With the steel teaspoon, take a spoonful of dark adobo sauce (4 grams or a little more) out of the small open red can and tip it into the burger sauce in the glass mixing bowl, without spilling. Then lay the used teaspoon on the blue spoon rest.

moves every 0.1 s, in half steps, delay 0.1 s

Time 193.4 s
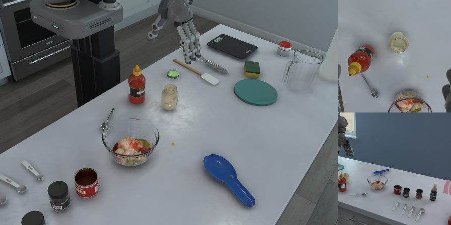C539 R510646518500600500579500439152t500408676i530590678m500590678r470590678e429534555

hold
Ri500503499r500503499
Ri500513494r500513494
Ri500520490r500520490
Ri500528483r500528483
Ri500521485r500521485
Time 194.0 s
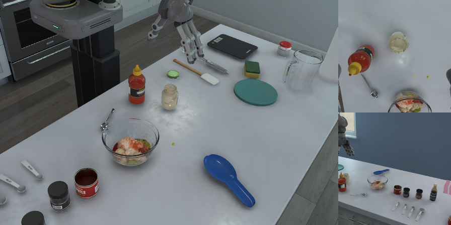C539 R510646518500600500579500439152t500408676i530606671m500590678r470606671e429534555

Ri500511491r500511491
Ri500505496r500505496
hold
Rt500501500i500507494m500499500r500507494
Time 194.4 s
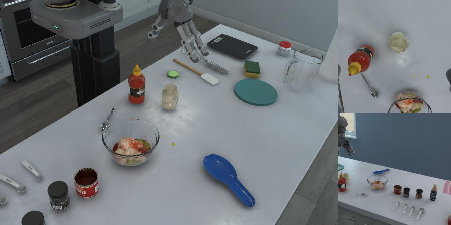C539 R510646518500600500579500439152t500407676i530619662m500590678r470619662e429534555

R481504494500494500500t500509500m500491500
R455508484500486500500t500512500i500503497m500488500r500503497
R424512475500478500500t500511499m500489499
R401518467500472500500t500509499m500490499
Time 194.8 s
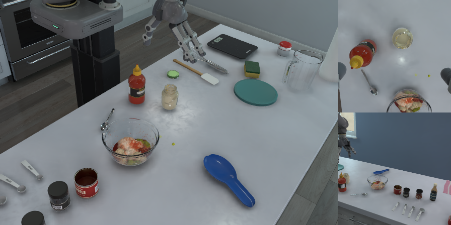C539 R504647516500600500584500445139t500417677i530624658m500579679r470624658e427532555

R391520465500468500500t500507500m500489500
R387520463500468500500t500507500m500488500
R394528464500470500500t500507500m500488500
R399542466501470503500t500507500m500488500
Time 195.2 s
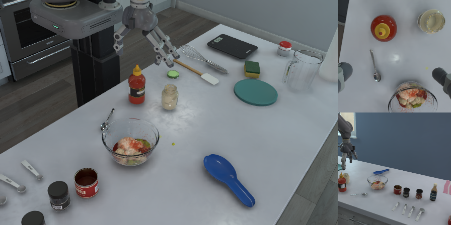C539 R479652508501600500594499467117t500426676i530625657m500566678r470625657e415528558

R416566472501476503500t500508500m500488500
R439592479499484502500t500508499m500488500
R460606487499490502500t500509499m500488497
R474612490500496500500t500509500m500488492
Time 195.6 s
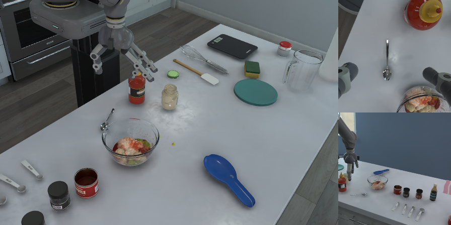C539 R463669502500600500599500483093t500435676i530625657m500551678r470625657e410530552

R481604494498498499500t500509500m500487486
R486584496498498499500t500510500m500488485
R492552499t500510500m500489490
R497520501t500511496m500490496
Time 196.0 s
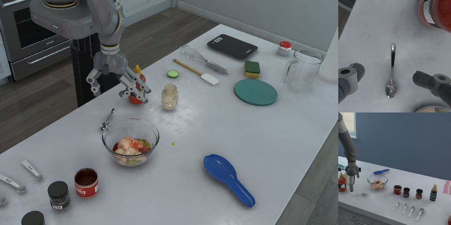C539 R459690501500600501599500486066t500445676i530625657m500534662r470625657e414539538

Rt500512490m500494499
R500498500t500512486m500495500
Rt500513486m500495500
Rt500510491
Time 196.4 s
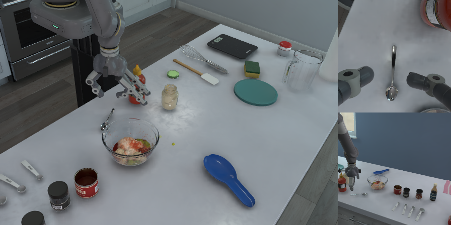C539 R459691501500600500599500485042t500461665i530625657m500526660r470625657e415540536

R500506500t500508495
R500530500t500506499
R500556500t500505500
R500568500500502500500
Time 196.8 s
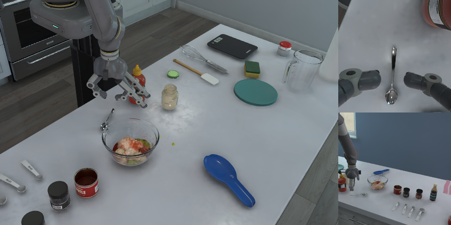C539 R459695501500600500599500485029t500470657i530625657m500522660r470625657e416542534

R500566500t500504499i500498502m500496498r500498502
R499548502t500503500i500501500m500501500r500501500
R500530500t500501500i500499501m500498499r500499501
R500518500t500501501i500500499m500502501r500500499
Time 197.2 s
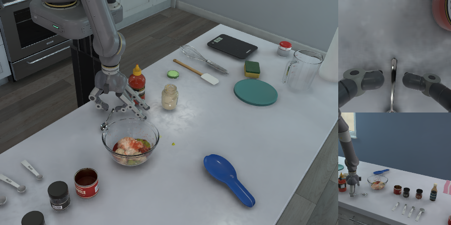C539 R459708501500600501599500484024t500474657i530625657m500521659r470625657e423550527

R498514499
R500508500t500501500i500504497r500504497
Ri500506494r500503498
Ri500504496r500504496
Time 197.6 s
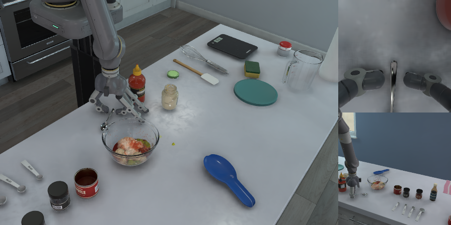C539 R459710501500600500599500485024t500475658i530623659m500522660r470623659e424552526

Ri500501499r500501499
Rt500504500m500496500
R500502500t500505500
R500500500m500495500
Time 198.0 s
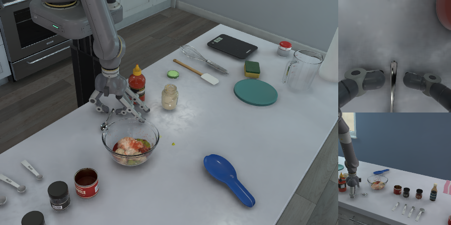C539 R459710501500600500599500485021t500476657i530625656m500521660r470622659e424552526

Rt500504501m500496501
Rm500496501
Rt500503500m500495500
Rt500504500m500495500
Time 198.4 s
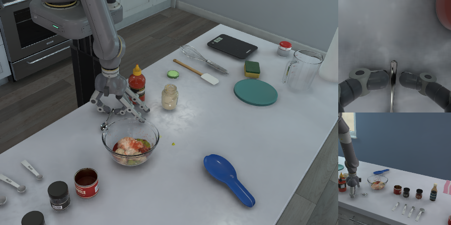C539 R459710500500600500599500485012t500480658i530625657m500516660r470623659e424552526

Rt500504500m500495500
Rt500504500m500495500
R500500500t500504500m500495500
Rt500504500
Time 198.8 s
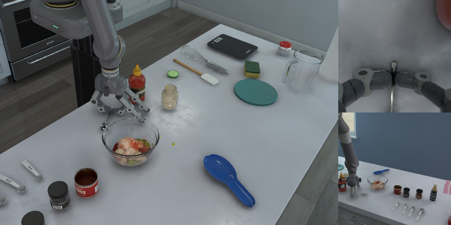C539 R459710500500600500599500485002t500484658i530625657m500510660r470623659e424552526

Rt500500499m500499500
R500500500t500501498i500498502m500496497r500501499
Rt500503498i500493506m500493496r500497502
Rt500504497i500493506m500492495r500493506
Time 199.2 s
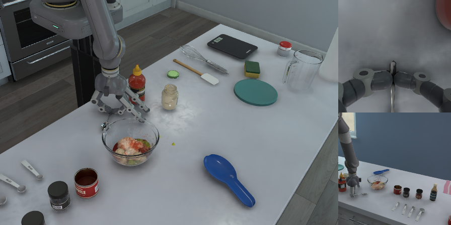C539 R459710500500600500599500485001t500485658i530624658m500509660r470622660e424552526

Rt500504498i500492506r500492506
R499500502t500505498i500492506r500492506
Ri500492506r500492506
R497500501t500504498i500492505r500492506
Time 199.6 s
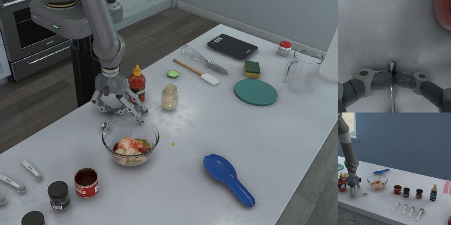C539 R459710500501600500599499485000t500485657i530616664m500509660r470616664e424551526

R497494501i500492505m500493496
R497486501t500503499i500492505
R497476501i500492505
R498464499501498503500i500492505
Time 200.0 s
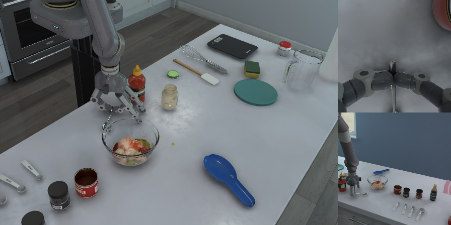C539 R459707501501600500599499484000t500485657i530608669m500508660r470609669e423550527

R490434489506488507500i500492505m500495497
R479404478512478512500i500495503r500501499e451464526
R474388471516472514500i500498501r500502498e455466528
R471390467519468515500e464476521
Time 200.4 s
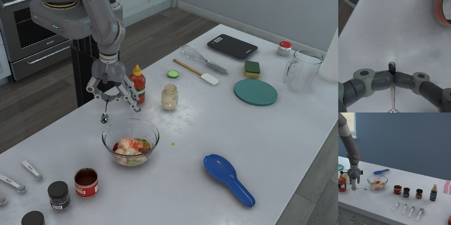C539 R455691498495600505600506496000t500486658i530600674m500508660r470608671e416544532

R465406450521460516500e478494501
R458426431521452516500i500501499
R455452414521448516500
R455472404521446518500
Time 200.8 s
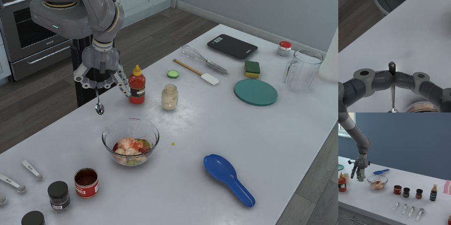C539 R447671486481597515594514530000t500486658i530600674m500508660r470605672e410541533

R458480398518444519500
R464482394515444520500
R467482391512444523500
R473482389512442523500
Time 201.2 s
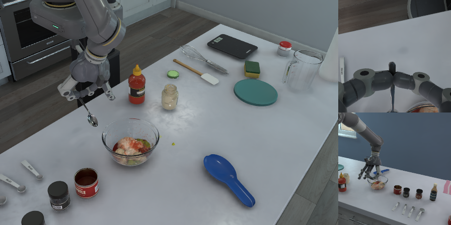C539 R438666463462591516571518568000t500486658i530600674m500508660r470605672e413552522

R480484388509442524500
R484484388505444524500
R489484388502444525500
R493488387502442525500
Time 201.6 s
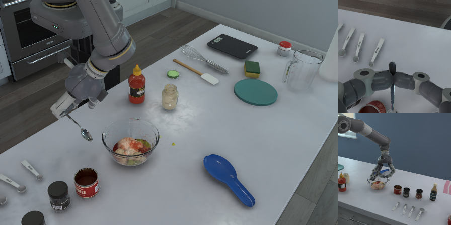C539 R433662438443582502533521592000t500486658i530600674m500507660r470605672e422564515

R502504392501444527500
R509524401500452529500
R513542427499466526500
R514548454499478522500
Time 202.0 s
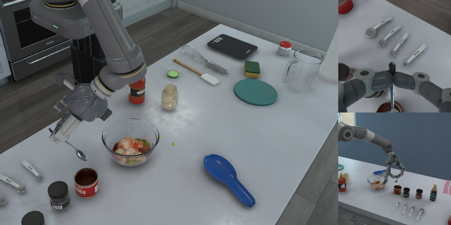C539 R433664416432571481494520598000t500486658i530600674m500507660r470605672e432579510

R508532477
hold
R498500499497498501500
R500500500
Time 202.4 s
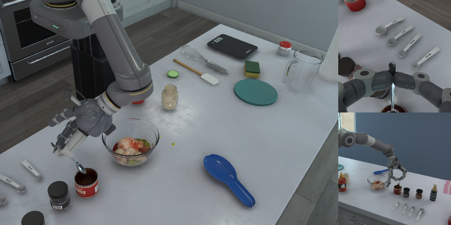C539 R435670411428565476486520597000t500486658i530600674m500507660r470605672e437590508

R503506499499498502500
R510528498495496506500
R516552498492492514500
R518564499493490516500
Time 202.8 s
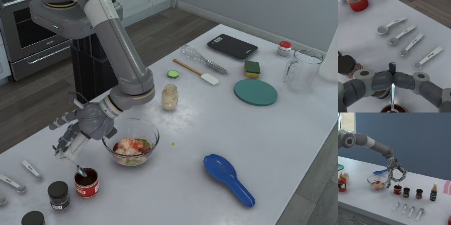C539 R436674411426562473483522596000t500486658i530600674m500507660r470605672e439592508

R513560499494490513500
R505534498497494507500
R497514501499500497500
R488522501507516464500
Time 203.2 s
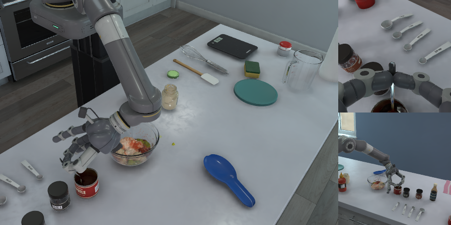C539 R438684410423555467476523594000t500486658i530600674m500507660r470605672e444602508

R477540503516530430500
R466524498514524423500
R464496502507512431500
R466478507504506436500
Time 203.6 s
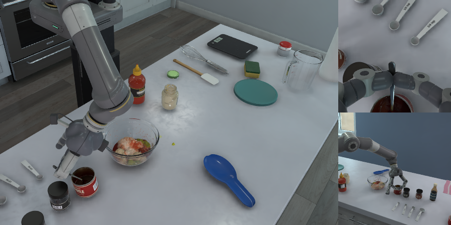C539 R433690411452586483502520598000t500486658i530600674m500507660r470605672e427594503

R466478507504504436500
R469496501505502434500
R478516501509502432500
R484526502509502432500
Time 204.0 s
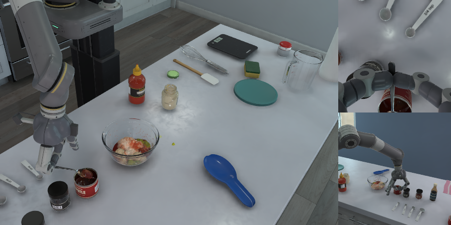C539 R428689412495599487513513598000t500486658i530600674m500507659r470605672e397580502

R489516500505502454500
R494504499502500481500
hold
hold
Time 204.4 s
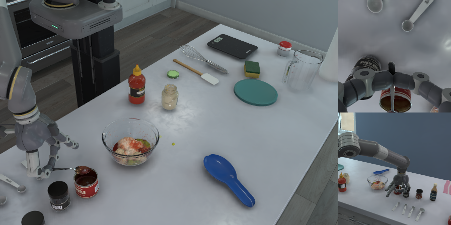C539 R427692412521597490516506599000t500486658i530600674m500507659r470605672e377586502

hold
hold
hold
hold
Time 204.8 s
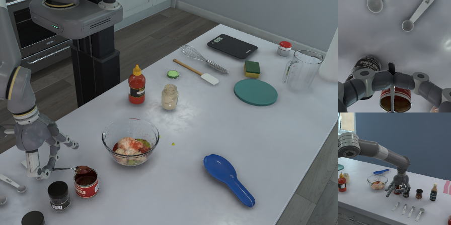C539 R427692412521597490516506599000t500486658i530600674m500507659r470605672e377586502

hold
hold
hold
hold
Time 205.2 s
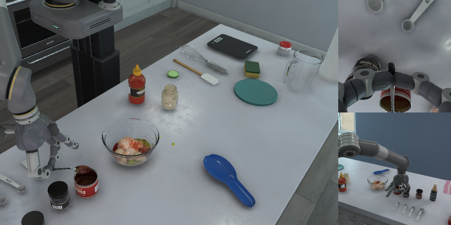C539 R427692412521597490516506599000t500486658i530600674m500507659r470605672e377586502

hold
hold
hold
hold
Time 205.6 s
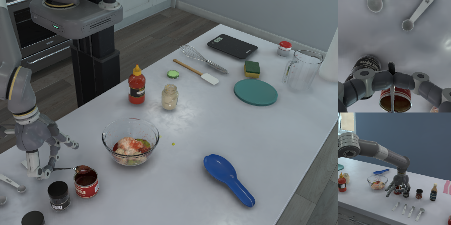C539 R427692412521597490516506599000t500486658i530600674m500507659r470605672e377586502

hold
hold
hold
hold
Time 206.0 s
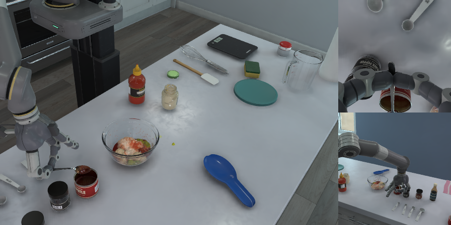C539 R427692412521597490516506599000t500486658i530600674m500507659r470605672e377586502

hold
R513480521504500500500
R526462544508498501500
R541452566506496505500
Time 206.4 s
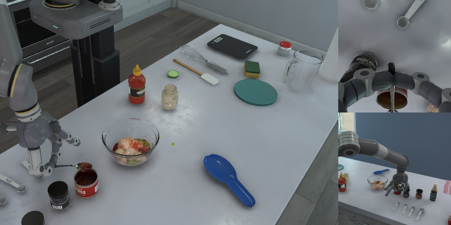C539 R429689415521597493516504599000t500486658i530600674m500507659r470605672e377584503

R551454582508494508500
R557464589503492512500
R559476590498492519500
R557474584491490535500e579430535
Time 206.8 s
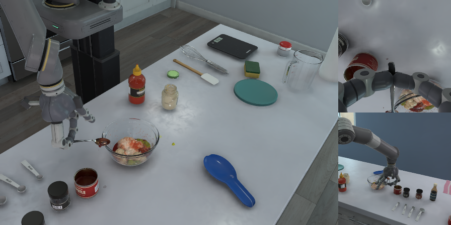C539 R440681433514599495511503599000t500486658i530600674m500507659r470605672e381570509

R548468569486490551500e601446529
R542464543485490563500e610478514
R533466519483492569500e617512497
R534472508483492569500e623536489
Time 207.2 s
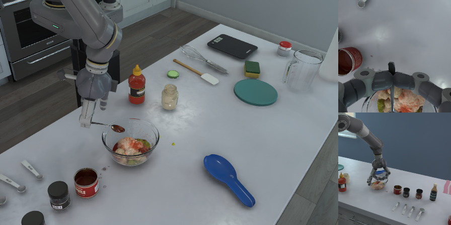C539 R449674446476596484499516599000t500486658i530600674m500507659r470605672e400558515

R540476509484490570500e629552491
R542482510487490560500e626552501
R535490509490490548500e615538518
R518496504494494528500e574522515
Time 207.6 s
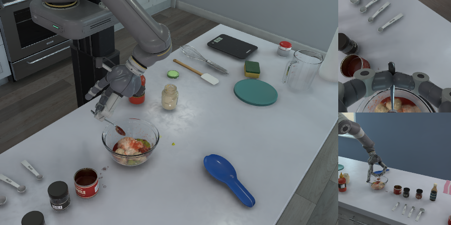C539 R456669447438574472483522596000t500486658i530600674m500507659r470605672e425567514

R506498501
Rt500503498m500497499
R498500499499500502500
R500500500
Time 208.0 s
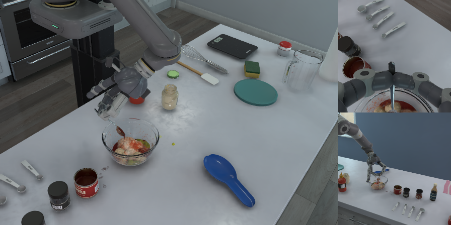C539 R457668447433568470479522595000t500486658i530600674m500507660r470605672e434569516

hold
hold
hold
hold
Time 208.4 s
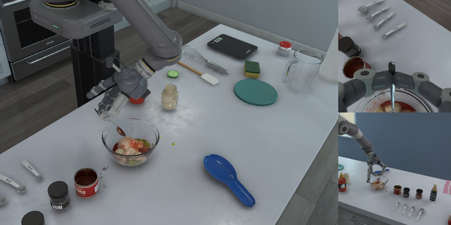C539 R457668447433567469479522595000t500486658i530600674m500507660r470605672e435569516

hold
hold
hold
hold
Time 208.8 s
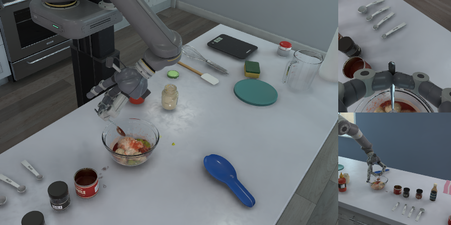C539 R457668447433567469479522595000t500486658i530600674m500507660r470605672e435569516

hold
R472490479504506482500
R442480452506512466500
R419480420505512469500
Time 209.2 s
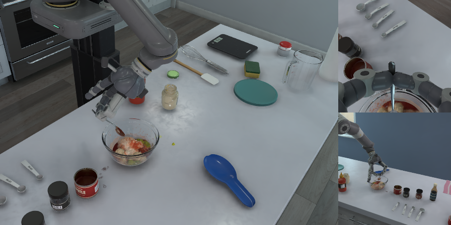C539 R454667444438573472484523596000t500486658i530600674m500507660r470605672e431568515

R420490399502510481500e437520470
R437504391500506500500e485554465
R449514392496502518500e531580465
R469522412494498528500
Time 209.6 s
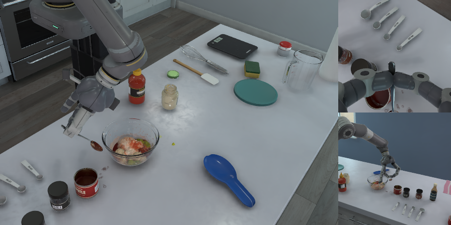C539 R438666423442578478492522597000t500486658i530600674m500507660r470605672e419572509

R485524436494494532500
R497516468495494522500
hold
hold
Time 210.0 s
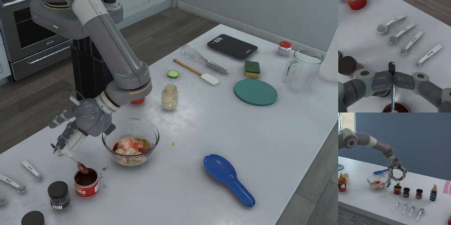C539 R435670411430567475486522597000t500486658i530600674m500507660r470605672e430590505

hold
R509528500492496514500
R515556500487492525500
R516566503492492523500
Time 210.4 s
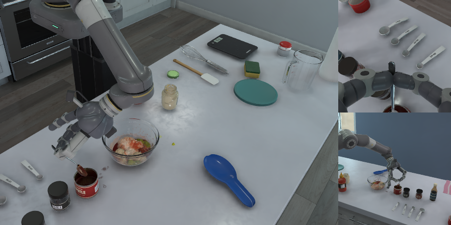C539 R436674411426561470483525595000t500486658i530600674m500507660r470605672e432591505

R513558501497496516500
R504536502499498508500
R499516502500500496500
R488522501507514464500
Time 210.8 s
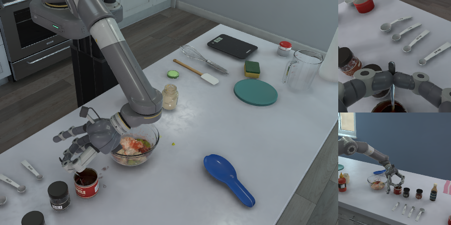C539 R438684411422552467477526594000t500486658i530600674m500507660r470605672e440604506

R477540503516530430500
R468524499514524423500
R465496500506512433500e362412485
R467480505503506438500e363412503
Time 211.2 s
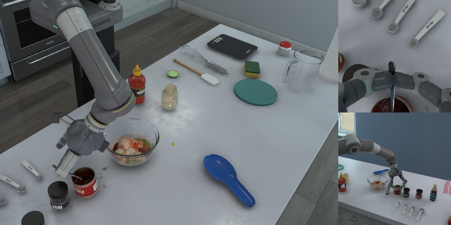C539 R433690411449584483503522597000t500486658i530600674m500507660r470605672e422597500

R468478508503504440500e354434508
R470494504501502439500
R478514501497500437500
R486524502495498437500t500503499m500495498
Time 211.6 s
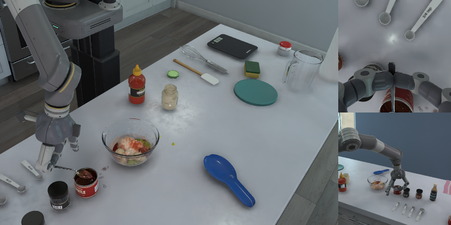C539 R428689413489598484515518597000t500486657i530600674m500507660r470605672e392583502

R490512502496498450500
R494490499497500472500
R500482500
R504490502
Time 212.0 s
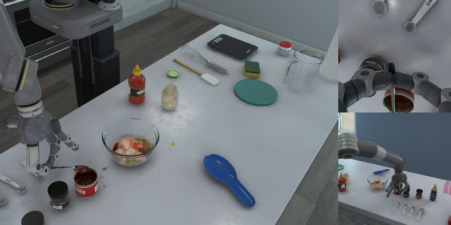C539 R427690413517597481520516597000t500486658i530600674m500507660r470605672e370585505

hold
hold
hold
hold
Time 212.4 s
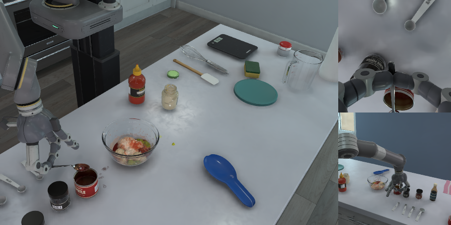C539 R427689413517597481520515597000t500486658i530600674m500507660r470605672e369585505

hold
hold
R499512502
R500532500
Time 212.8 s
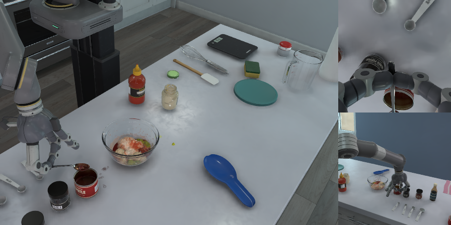C539 R427689413517597481520516597000t500486658i530600674m500507660r470605672e369585505

R500524500
R500486500
R499466502
R498478504
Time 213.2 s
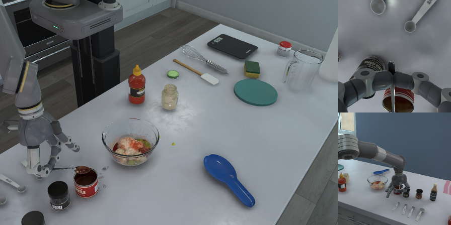C539 R427690412517597481520516597000t500486658i530600674m500507660r470605672e369586505

hold
hold
hold
hold
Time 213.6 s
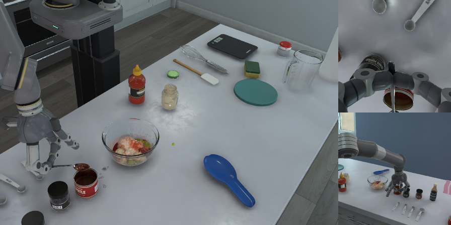C539 R427689413517597481520515597000t500486658i530600674m500507660r470605672e369585505

R500500500
hold
hold
hold
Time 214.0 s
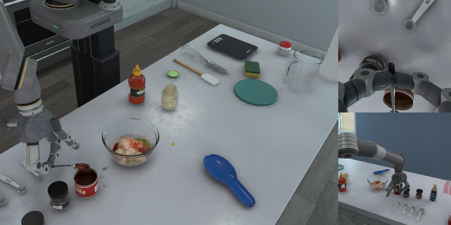C539 R427689413517597481520515597000t500486658i530600674m500507660r470605672e369585505

R513492521504500500500
R527482543508498501500
R541466564508496506500
R552458580507494510500e517444521
